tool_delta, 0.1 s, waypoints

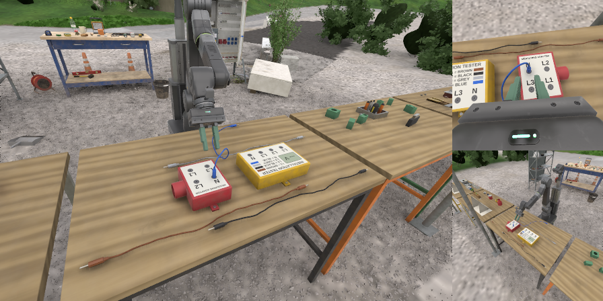R -25 365 562, 22 77 -61, -92 -5 -39, 28. Base. Camera 506, 3 56 83, 100 -6 0

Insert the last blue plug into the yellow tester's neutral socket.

R496493466484491503500 B500500500
